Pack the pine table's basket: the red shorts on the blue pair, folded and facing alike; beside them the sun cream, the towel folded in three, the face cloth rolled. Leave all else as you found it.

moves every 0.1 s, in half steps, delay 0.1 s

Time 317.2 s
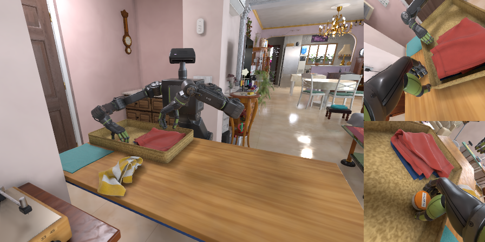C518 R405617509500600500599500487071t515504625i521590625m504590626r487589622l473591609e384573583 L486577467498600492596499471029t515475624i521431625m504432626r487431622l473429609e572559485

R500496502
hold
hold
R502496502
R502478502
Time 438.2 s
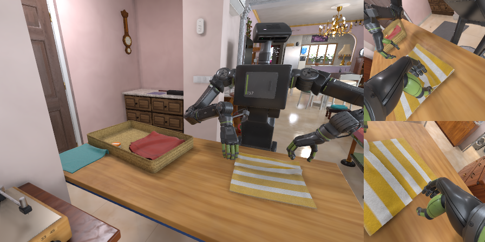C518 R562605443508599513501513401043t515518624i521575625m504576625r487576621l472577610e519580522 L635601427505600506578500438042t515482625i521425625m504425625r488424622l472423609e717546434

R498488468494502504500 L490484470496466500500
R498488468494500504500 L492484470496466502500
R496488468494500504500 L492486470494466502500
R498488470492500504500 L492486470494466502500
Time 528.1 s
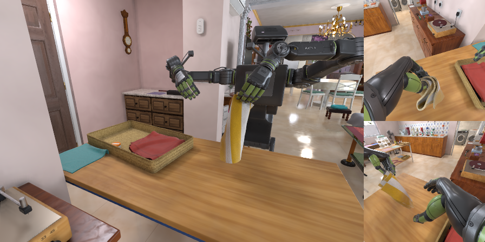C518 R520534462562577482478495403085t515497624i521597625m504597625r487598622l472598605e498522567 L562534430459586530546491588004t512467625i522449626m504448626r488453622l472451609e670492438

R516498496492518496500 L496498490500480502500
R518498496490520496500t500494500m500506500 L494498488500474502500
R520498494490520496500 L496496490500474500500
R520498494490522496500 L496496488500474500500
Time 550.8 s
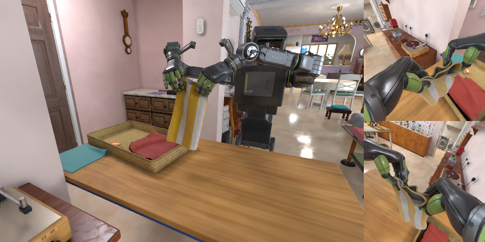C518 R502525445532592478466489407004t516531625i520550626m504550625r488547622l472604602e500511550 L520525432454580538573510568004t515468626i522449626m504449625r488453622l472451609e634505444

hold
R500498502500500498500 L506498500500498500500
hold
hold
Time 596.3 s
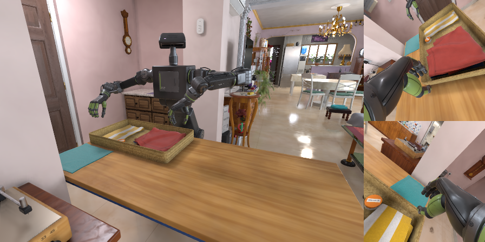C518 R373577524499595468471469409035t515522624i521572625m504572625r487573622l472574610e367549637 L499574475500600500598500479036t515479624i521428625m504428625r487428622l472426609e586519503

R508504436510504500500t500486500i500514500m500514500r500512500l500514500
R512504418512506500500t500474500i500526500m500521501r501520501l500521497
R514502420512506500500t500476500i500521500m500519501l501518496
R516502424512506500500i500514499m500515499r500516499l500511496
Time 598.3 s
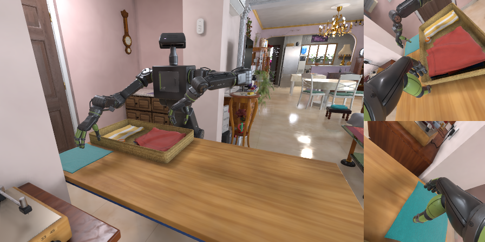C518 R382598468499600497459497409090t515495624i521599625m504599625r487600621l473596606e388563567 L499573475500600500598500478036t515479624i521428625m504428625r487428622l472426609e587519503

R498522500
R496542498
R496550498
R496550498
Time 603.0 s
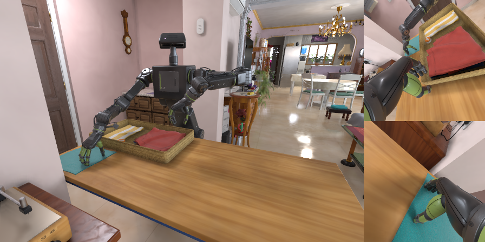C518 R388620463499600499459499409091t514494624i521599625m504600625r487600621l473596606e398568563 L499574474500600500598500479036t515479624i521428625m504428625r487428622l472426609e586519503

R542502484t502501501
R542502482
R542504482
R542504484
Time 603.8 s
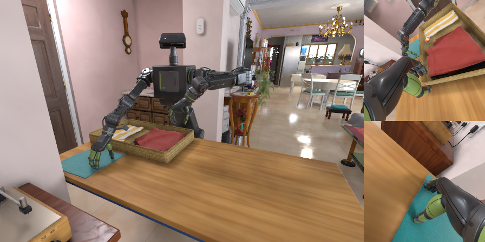C518 R402620455499600499459499409090t515494625i521599626m504599626r487600621l473596606e408566555 L499574475500600500598500479036t515479624i521428625m504428625r487428622l472426609e586519503

R502504504
Rt502501500
B500503500
Ri500500499m501499500 B500508500
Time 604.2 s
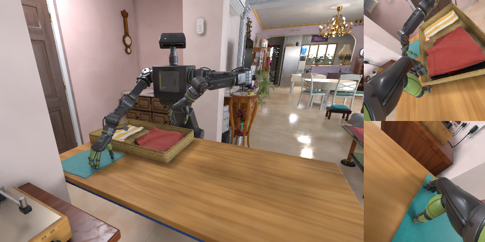C518 R402620455499600499458499409090t515494624i521599626m504599626r487600621l473596606e408566555 L499573475500600500598500478036t515479624i521428625m504428625r487428622l472426609e586519503

B500513500
B500518500
B500524500
Rm501500499 B500529500
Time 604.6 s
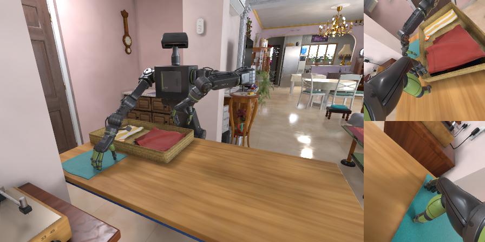C518 R407620452499600499458499409090t515494624i521599625m504599626r487600621l473596606e412566552 L504573472500600500598500479036t515479624i521428625m504428625r487428622l472426609e591519501

B500534500
B500538499
B500542499
Rm500500501 B500546500
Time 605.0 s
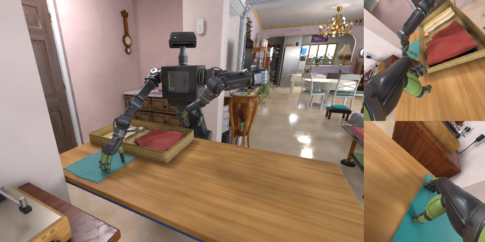C518 R421620445499600499458499409090t515494624i521599625m505599624r487600621l473597606e425566546 L518573465500600500598500478036t515479624i521428625m504428625r487428622l472426609e604519494

B500550500
B500553500
Rt501501501 B500556500
Ri500500501 B500558500
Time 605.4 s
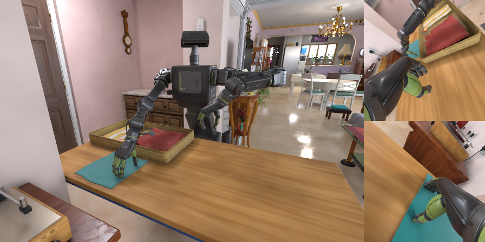C518 R441620435499600499458499409090t515494624i521599625m504599625r487600621l473597606e444566536 L537573454500600500598500478036t515479624i521428625m504428625r487428622l472426609e623519484

B500560499
Rm500501500 B500561499
Rt501500500m499500500r500497500l499500500 B500562499
Rt501504501i500498500m500498500r500495500l499499501 B500562500
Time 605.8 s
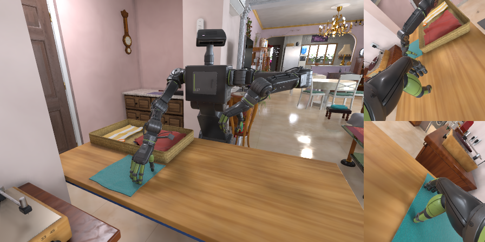C518 R464620423499600499458499409090t515494625i521599626m504599625r487599621l473597606e467566524 L561573442500600500598500478036t515479624i521428625m504428625r487428622l472426609e646519472

Rt501509502i500496501m500497500 B500562500
Rt501512502i500495501m501496500 B500563500
Rt502509501r500499500 B500562499
Rt502505500m500499500r500499500 B501559499
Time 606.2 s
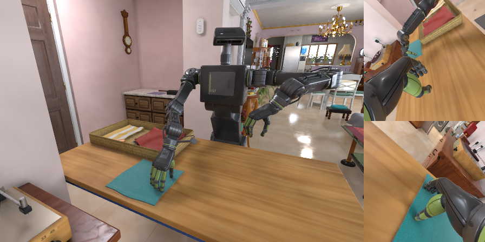C518 R488620410499600499458499409080t512501626i521596627m504596625r487595621l472595607e491566511 L585573429500600500598500478036t515479624i521428625m504428625r487428622l472426609e670519459

Rt503500500r500498500l500499501 B501557500
Rt502498499i500500499r500498500l500498501 B500556500
Rt503497499i500501499r500498500 B500553500
Rt503497499 B500549500
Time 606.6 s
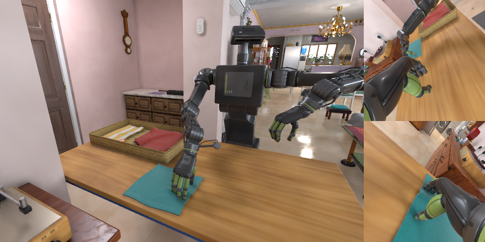C518 R510620399499600499458499409079t512501625i520594626m504596625r487593621l472594608e514566499 L606574417500600500598500478036t515479624i521428625m504428625r487428622l472426609e692519447

Rm500499500r500498500l500499501 B500545500
Ri501499500m500498500r500498500l500498501 B500542499
Rr500498500 B500538499
B500533500
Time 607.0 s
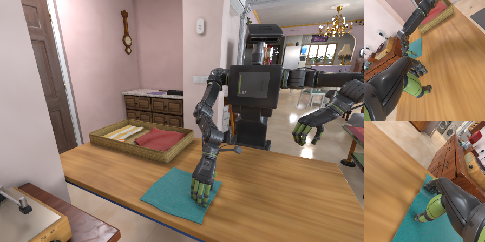C518 R527620390499600499458499409082t513498624i521595626m503595625r487591621l472592608e531566490 L624573408500600500598500478036t515479624i521428625m504428625r487428622l472426609e710519437

Rr500499500 B500528500
B500523500
B500518500
B500513500
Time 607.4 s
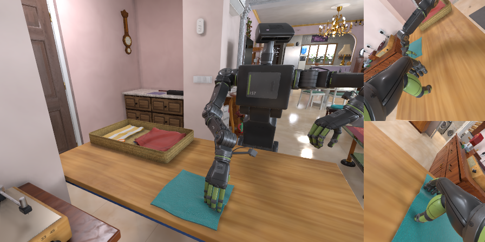C518 R537620384499600499458499409081t514498624i521595626m503594625r488590621l472591608e543566484 L634574403500600500598500478036t515479624i521428625m504428625r487428622l472426609e721519431

B500507500
hold
hold
R498488506 L486500498500490502500
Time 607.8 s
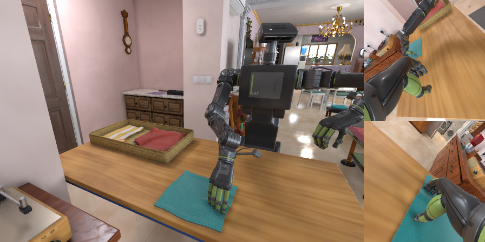C518 R540620383499600499458499409081t514498624i521595626m504594625r488590621l472591608e546566483 L636573402500600500598500478036t515479624i521428625m504428625r487428622l472426609e724519429

R498476506t501500500 L476504492502480502500
R500472506 L470504492502476502500
R500472506t500496500i500505500m500505500r500509500l500508496 L472502494502476502500
R498482506 L482500498500484502500
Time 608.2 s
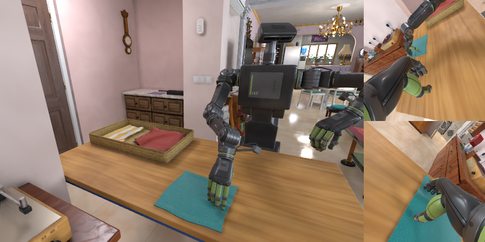C518 R539616384499600499458499409081t515498624i521595626m504594625r488590621l472592608e544566483 L631575400498600501600502492036t515479624i521428625m504428625r487428622l472426609e722519428

Rr500508500
hold
hold
Rr500501500
hold
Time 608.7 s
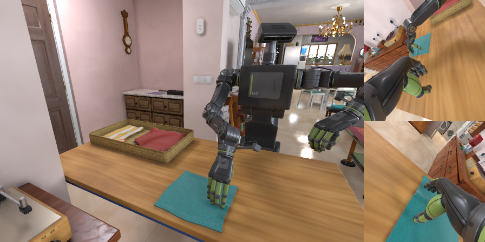C518 R539615384499600499458499409090t515494624i521600626m504599625r487600622l473596606e544566484 L630575400498600501600502496036t515479624i521428625m504428625r487428622l472426609e722519428

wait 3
R482492524498500498500t500512500i500489500m500488500r500488500l499488503 L460510502502486502500
R464486546496502496500l499488503 L424524502502472504500
R454486556494502496500t500510499i500491499m500488500r500488500l499487502 L408530504502468504500e436490460
R456486554494500496500t500510499i500491499m500488500r500488500l499494499 L408530504502466504500e428490460
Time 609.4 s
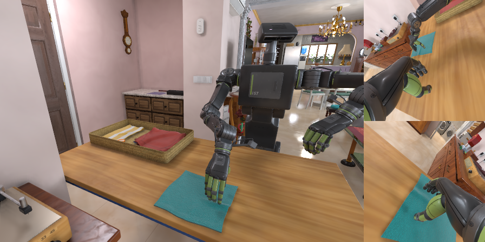C518 R536613389500600498457498410072t515503625i521591626m504590625r487591622l473585610e539569489 L622578399496600502600504507036t515479624i521428625m504428625r487428622l472426609e717519424

R458484554496500496500t500511500i500489500m500488500r500488500l500497498 L410530504502466504500e424494462
R458484552496502494500t500512500i500488500m500488500r500488500l500495499 L412530504502466504500
R458486552496502494500t500510500i500489500m500495500r500495500l500497500 L412530502502466504500
R458486552496500496500t500503500i500495500m500496500r500496500l500497500 L410530502502466506500
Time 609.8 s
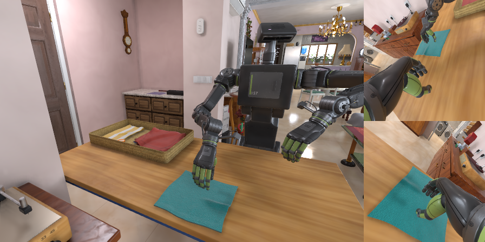C518 R526610400503600494456496410047t515516624i521579626m504576625r487577622l473578609e530572501 L602584400493600504595505531036t515479624i521428625m504428625r487428622l472426609e701517416

R458484552496500496500t500502500i500496500 L410530504502466506500
R460486552496502496500m500499500 L412530502502466504500
R468492546496502496500t501509499i500495499m500498500 L420532502500468504500
R476500538496500496500t500503500i500498500m500499500 L426534502500468504500
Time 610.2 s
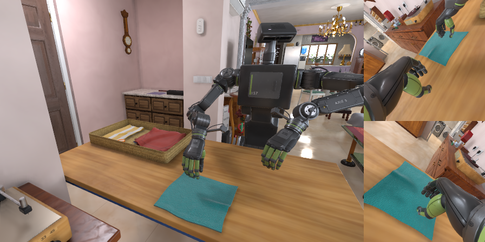C518 R517608411506599490455494411037t515520624i521572625m504572625r487573622l473575609e523574513 L583591400489599505584507553036t515479624i521428625m504428625r487428622l472426609e682524412

R480504532t500508499i500496500m500497500 L430536502502468504500
R482504532498502498500t499497500i500502500m500501500 L430536500502470504500e416538508
R482502534498502498500e484496534 L430536500500470504500e414536514
R482504534498500496500t500495501i500503500 L430534502500470504500e418536520
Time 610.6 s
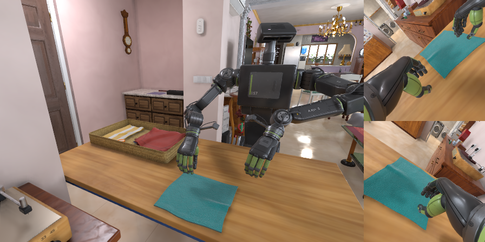C518 R512608418508599488455492411028t515527624i521569625m504570625r487573622l473575609e520574522 L567599401486599504570507571036t515479624i521428625m504428625r487428622l472426609e665533412

R480502534 L430534504502470504500
R484506532498500498500 L436534502502474504500
R490510518 L458532504500484502500
R500522506 L482532504
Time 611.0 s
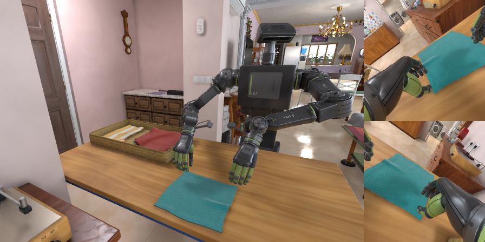C518 R508610425510599486454492411035t515522624i521571625m504572625r487573622l473575609e516574530 L551607401483599502553507584036t515479624i521428625m504428625r487428622l472426609e647541418

R504524500 L494532504
R504522500 L496530506
R502514502 L498516504
hold
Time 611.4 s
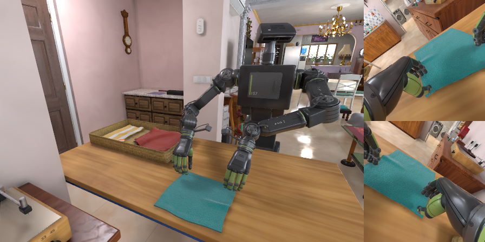C518 R508615426510598486454492411035t515522625i521571625m504572625r487573622l473575609e518575531 L548615402483599502551507586036t515479624i521428625m504428625r487428622l472426609e643546421

hold
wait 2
L502498500
R504496500
R506496498 L502498502
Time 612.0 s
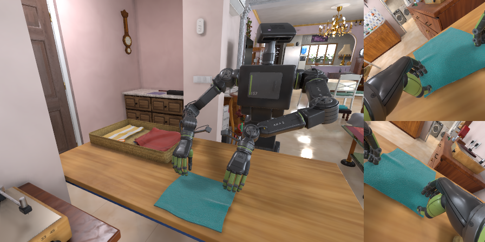C518 R507616426510598486454492411035t515522625i521571625m504572625r487573622l473575609e518575531 L547615402483599501551508586036t515479624i521428625m504428625r487428622l472426609e642546422

R506496498
hold
hold
hold
R504502502 L504502502
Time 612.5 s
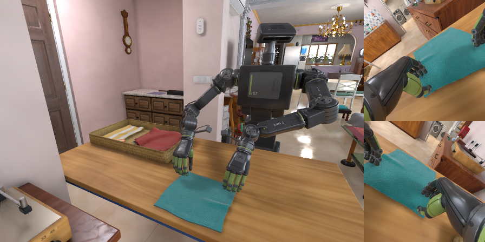C518 R508616425510598486454492411035t515522625i521571625m504572625r487573622l473575609e518575531 L547615402483599502551508586036t515479624i521428625m504428625r487428622l472426609e642546422

R504506502502502500500 L504508504500498498500
R506508502 L504510504
R506508502502500500500 L504508504
R504508502504500500500 L506508504500500498500
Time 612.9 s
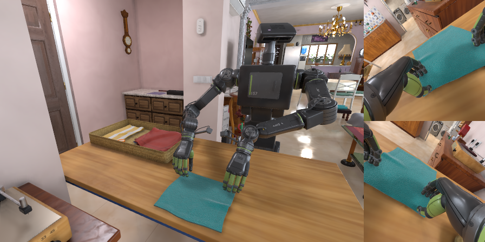C518 R508617426510599487454493412035t515522625i521571625m504572625r487573622l473575609e518576530 L548617402484599502550507586036t515479624i521428625m504428625r487428622l472426609e642547422

R504506502 L504506504
R502504500 L502504502
R502504502 L502504502
R502502502 L504504502
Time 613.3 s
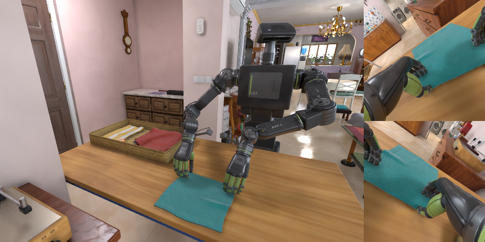C518 R509619426510599488454494412035t515522625i521571625m504572625r487573622l473575609e519576530 L548619403485599502550506586036t515479624i521428625m504428625r487428622l472426609e641548423

R502504502 L504504502
R502496500 L502498500
hold
L502498500
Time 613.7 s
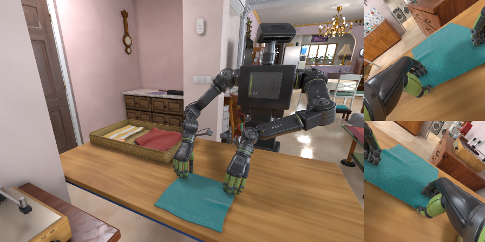C518 R509619426510599488454494412035t515522625i521571625m504572625r487573622l473575609e519577530 L548619403485599502550506586035t515478624i521428625m504428625r487428622l472426609e641548423

hold
hold
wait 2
R504502500 L504502500
R504504500
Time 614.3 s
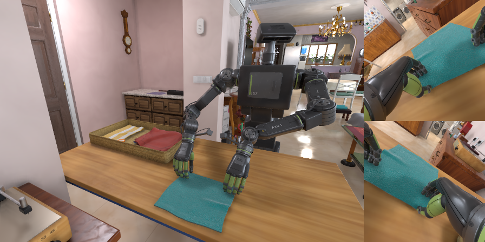C518 R509619426510599488454494412035t515522625i521571625m504572625r487573622l473575609e519577530 L548619403485599502550506586035t515478624i521428625m504428625r487428622l472426609e641548423

R504504500 L502502500t501500500
R504506500 L502504500
Lt500500501
hold
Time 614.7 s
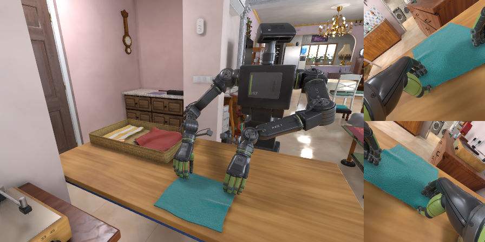C518 R509620426510599488453494412035t515522624i521571625m504572625r487573622l473575609e519577529 L548619403485599502550506586035t515478624i521428625m504428625r487428622l472426609e641549423

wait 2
Lt500501500
Rm501500501
Rt500506500i500496500m500495500r500495500l500496500 Lt500493499i500504500m500504500r500506500l500505500
R502506498502500500500 L500504498502500500500t500494499
R500504496502500498500i500496500m500495500r500495500l500496500 L498504496i500504500m500504500r500506500l501505500
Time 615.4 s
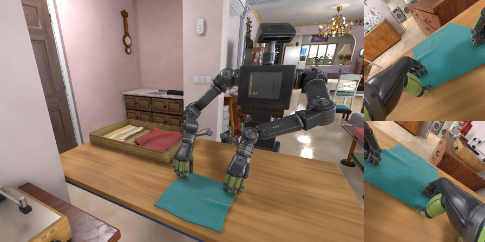C518 R509620426510599488454494412034t515522625i521571625m504571625r488572622l473574609e519577529 L548619403485599502550506586034t515478625i521429625m504429625r487429622l472427609e641549423

R500504494t500505500i500496500m500495500r500495500l500495500 L498504494t500496500i500504500m500504500r500506500l501506500
R500504496t500505500i500496500m500496500r500495500l500495500 L500502496500500500500i500504500m500504500r500506500l500506500
R500506496t500505500i500496500m500496500r500495500l500495500 L500502496t500497500i500504500m500504500r500506500l500505500
R500506496t499505499i500496500m500496500r500495500l500495500 L500504496t500496500i500504500m500504500r500506500l500506500
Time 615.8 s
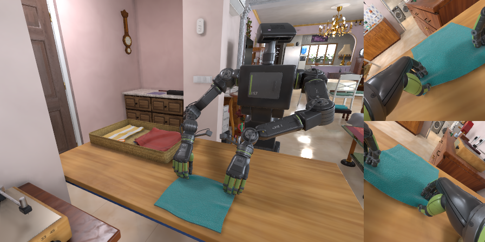C518 R508620424511599489453496412022t516528625i521565625m504564625r487565622l473568609e519576528 L547619402485599503550505586023t515473624i521435625m504435625r487437622l473435609e640549423

R502504496t499505499i500496500m500496500r500495500l500495500 L500504496t499496500i500504500m500504501r500506500l500506500
R502504496t499505500i500496500m500496501r500495500l500494500 L500504496t499496500i500504500m500503501r500506500l500506500
R500504496i500495500m500496501r500495500l500494500 L500504494t499495500i500505500m500504501r500506499l500506500
R500506496t500504500i500495500m500496501r500495500l500494500 L500504496t500495500i500505500m500504500r500506499l500506500
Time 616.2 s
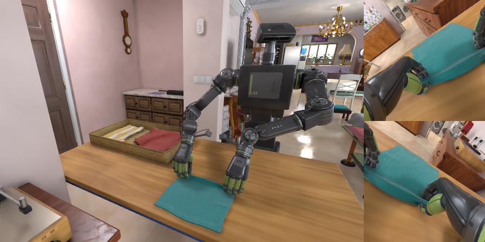C518 R508620423511599489453495412012t515533624i521560625m504559625r487559622l473562609e520576526 L547619401485599503550505586015t515469624i521439625m504440625r487444622l472442610e640549424

R500506496t500506499i500495500m500496500r500494500l500494500 L500504496t500495500i500505500m500504500r500506500l500506500
Rt500503499i500494500m500495500r500494500l500494500 L500504496t500494500i500505500m500505500r500505500l500506500
R502506500i500494499m500496500r500494500l500494500 Lt500494499i500505500r500504500
Ri500494499m500496500r500494499l500495500 Lt500497499i500506499m500504500
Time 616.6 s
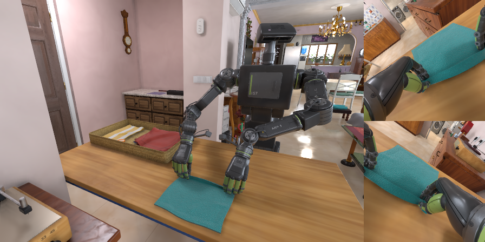C518 R507620422511599489453495412005t515534625i521555626m504554625r487553622l473554610e520576525 L546619399485599503550505586006t515466625i521445626m504445625r487451622l472449610e639549424

R504508502i500494499m500496501 Li500506499m500505500
Rm500496500 Li499506499m500505500
Rt500504499i499498499m500501500r500499500 Lt499495499i499503499m500501499
R504508504t500512497i499496498m500499499 Lt500488497i499504498m500502498
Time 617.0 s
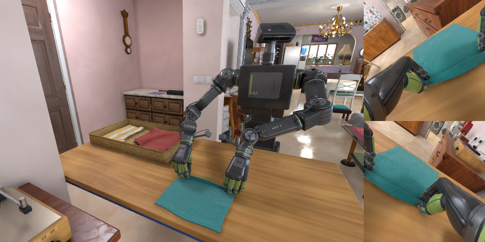C518 R507620422511599489453495412004t516532625i522550626m504550625r487548621l473549610e520576525 L546619399485599503550505586004t516467625i522449626m504448626r487453622l472451610e639549424

Rt501517495i499494497m500497498 Lt500482495i499505498m500504498
Rt501520494i499493497 Lt501480494i499506497m500505498
hold
Lt501481494i500507497m501505498
R502504504502498500500m501496499 L504502502
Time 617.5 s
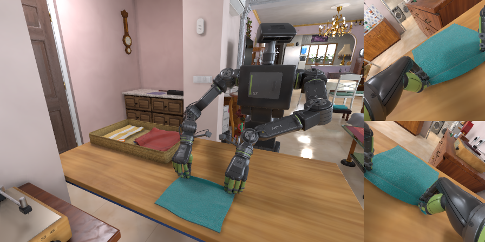C518 R507620422511599489453495412002t515533625i520549625m504550625r487547622l473549610e520576525 L546619399485599503550505586001t515466625i520451625m503449625r487453622l472451610e639549424

R502494504 L506494506500498498500
R502486502502498502500 L506484508t501480493
R502478502500496502500i500493497 L508476508500496500500i499508497m500504498
R506468502 L510468508500496500500
